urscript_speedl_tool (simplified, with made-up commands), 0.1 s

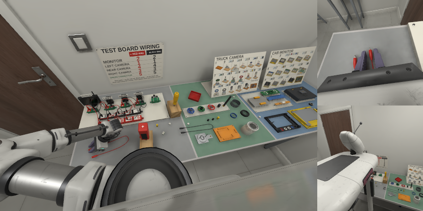R -386 643 186, -73 62 -30, -38 0 92, 22. Base. Head -11 52. Camera 658, 0 79 61, 100 0 0

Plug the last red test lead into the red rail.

speedl(in_tool([0.000, 0.000, 0.000, 0.00, 0.00, 0.00]), a=5)
rq_move(255)
set_base([0.000, 0.000, 0.00])
set_head([0.00, 0.00])
